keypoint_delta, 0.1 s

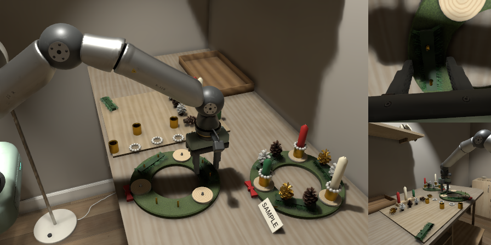R 56 650 703, 0 100 0, -94 0 -33, 50. Camera 1572, -1 57 82, 100 1 0

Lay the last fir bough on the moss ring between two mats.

R491484510499500500499500500
